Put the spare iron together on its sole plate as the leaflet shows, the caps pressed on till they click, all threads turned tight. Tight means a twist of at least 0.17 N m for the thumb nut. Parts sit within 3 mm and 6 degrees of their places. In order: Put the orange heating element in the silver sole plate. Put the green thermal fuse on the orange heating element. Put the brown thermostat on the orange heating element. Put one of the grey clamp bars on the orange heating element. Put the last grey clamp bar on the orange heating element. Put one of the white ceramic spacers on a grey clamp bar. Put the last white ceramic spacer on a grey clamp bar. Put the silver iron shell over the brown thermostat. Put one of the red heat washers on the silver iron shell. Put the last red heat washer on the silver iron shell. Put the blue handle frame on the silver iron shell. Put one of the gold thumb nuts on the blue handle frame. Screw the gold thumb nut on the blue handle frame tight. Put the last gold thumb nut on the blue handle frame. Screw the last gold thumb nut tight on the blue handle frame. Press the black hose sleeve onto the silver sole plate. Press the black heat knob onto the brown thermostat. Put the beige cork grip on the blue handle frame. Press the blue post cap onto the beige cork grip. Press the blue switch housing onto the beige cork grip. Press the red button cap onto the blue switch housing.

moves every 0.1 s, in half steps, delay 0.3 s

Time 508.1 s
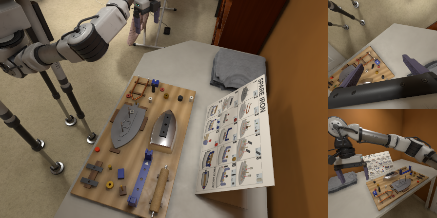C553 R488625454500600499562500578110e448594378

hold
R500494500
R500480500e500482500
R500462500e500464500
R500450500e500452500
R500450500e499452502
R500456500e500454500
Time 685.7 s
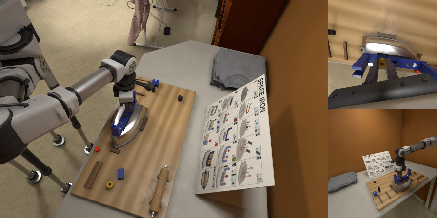C553 R473664370499600500517500401022e422592296

R500500500500516500500
R500500500500532500500
R500500500500542500500
R500500500500540500500
R500500500500526500500
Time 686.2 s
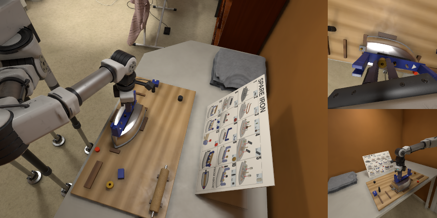C553 R473664370499600500515500401022e422592296

R500500500500512500500
hold
hold
hold
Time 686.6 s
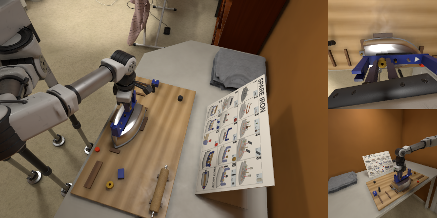C553 R473664370499600500491500400022e422590296

hold
hold
R500502500
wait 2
R500502500500522500500e501508498
R500502500500540500500e503526492
R500502500500534500500
hold
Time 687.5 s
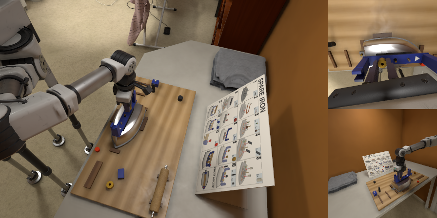C553 R473664370499600500490500401022e422589296

hold
hold
R500502500500522500500e500500500
R500502500500540500500
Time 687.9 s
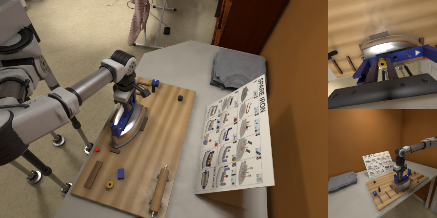C553 R473664370499600500471500404022e422592296

R500502500500534500500
R500502500500516500500
hold
hold
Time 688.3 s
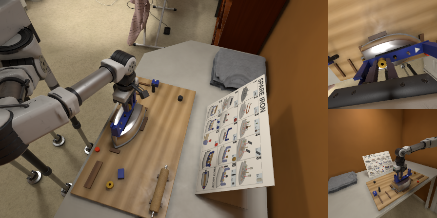C553 R473664370499600500459500409022e422592296

R500502500500516500500
R500502500500526500500
R500502500500522500500
hold
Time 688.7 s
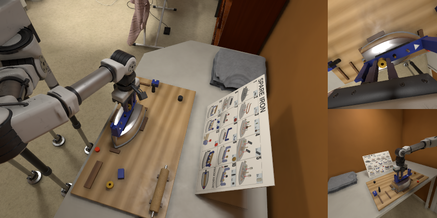C553 R473664370499600500454500411022e422591296

hold
R500502500500504500510
hold
hold
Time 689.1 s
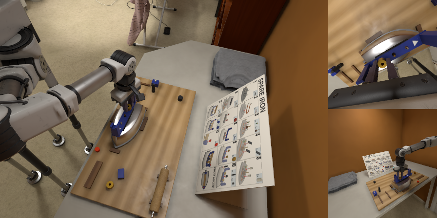C553 R473664370499600500444500417022e422590296

hold
hold
hold
R500496497500500500504
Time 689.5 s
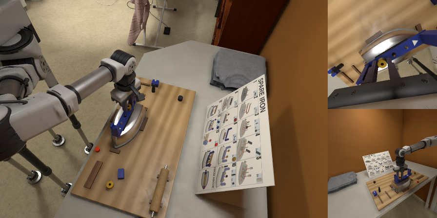C553 R473664370499600500443500418033e422590296

R498482496500498500500
R500464490500492500500
R497442470500476500500
R494430445500458500500
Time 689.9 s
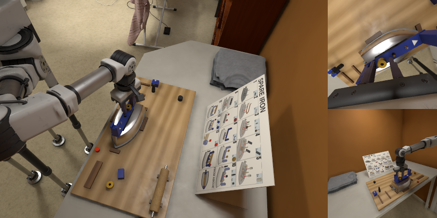C553 R473663369499600500443500418036e422590296

R489436422500440500500
R487452408499430502500
R487472400499424502500
R490484400500424500500
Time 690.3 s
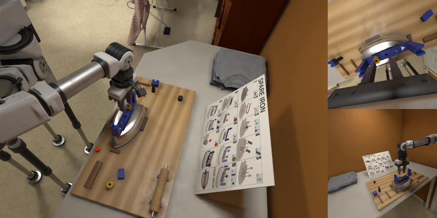C553 R472651362500600500461500408036e414588294

R489494402500424500500
R489502402499424502500e436526489
R487512400497422500500e435522494
R487518400498422499500e434514498
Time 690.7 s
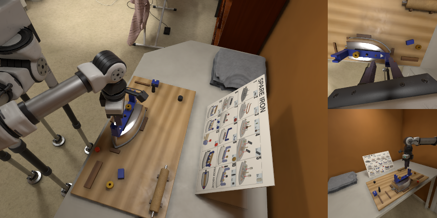C553 R470646342500600500512500401036e399597289

R489528402500424500500e438516499
R489538402500424500500e450526500
R488554406498426499500
R489566414498432499500
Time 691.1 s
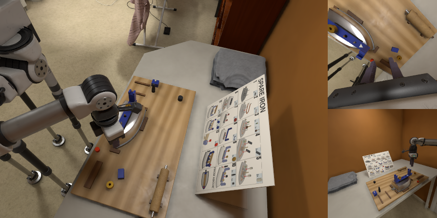C553 R467648322500600500562500421036e386603287

R492578431497446500500
R494582451497460500500
R496570472500476500500
R498548489500490500500
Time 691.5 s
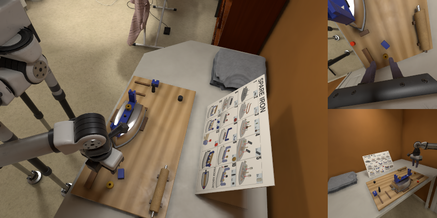C553 R465660304500600500592500460036e377611287

R500524497
hold
hold
hold
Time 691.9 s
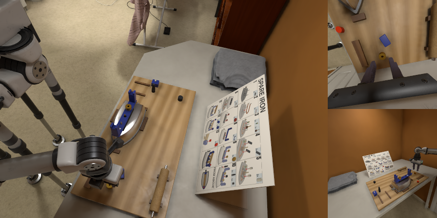C553 R464673298500600500597500474036e374619287

hold
R502512501
R502524501
R500540503
R500548503
R499544502
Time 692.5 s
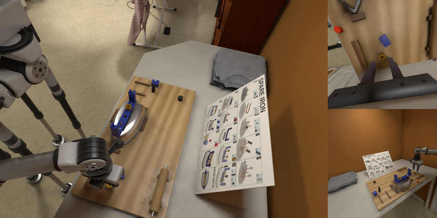C553 R464674298500600500596500474036e374619287

R500532500
hold
R500504500
R500500500
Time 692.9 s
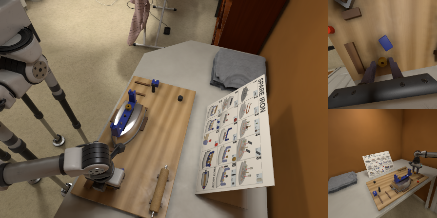C553 R464682299500600500596500474036e374624287

hold
R500500500500498500477
hold
R500500500500500500500
hold
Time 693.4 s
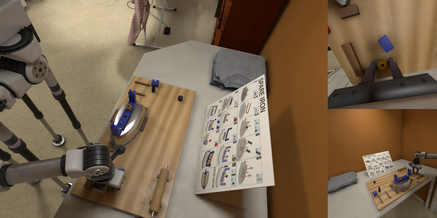C553 R464684299500600500597500474036e374624287

hold
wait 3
R500482503500498500500
R500462507500492500500
R502436524500472500500
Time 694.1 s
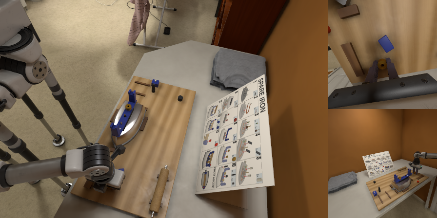C553 R464684299500600500597500474024e374624287

R504422541500452500500e515468496
R505416554500436500500
R504422561502430501500
R503430562502426501500
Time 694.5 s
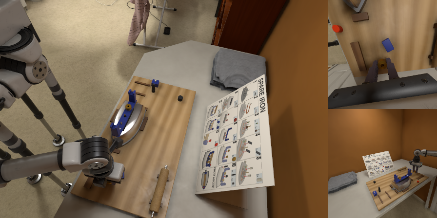C553 R464675302500600500599500487024e374621287

R504434561500426500500
R505440564500426500500e528444503
R505444564500428500500e534446505
R505450564500426500500e535464504
